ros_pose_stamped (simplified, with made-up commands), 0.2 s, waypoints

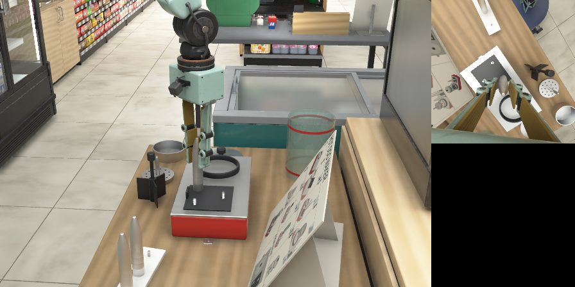R 404 -616 174, 0 0 -100, 70 72 0, 35. Camera -834 -767 774, 91 8 -41, 8 -100 -1
pose: {position: {x: 0.4040, y: -0.6161, z: 0.1737}, orientation: {x: -0.375, y: -0.927, z: 0.000, w: 0.002}}
gripper: {position: 0.0350}

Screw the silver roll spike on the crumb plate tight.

pose: {position: {x: 0.4039, y: -0.6161, z: 0.1738}, orientation: {x: -0.204, y: -0.979, z: 0.000, w: 0.002}}
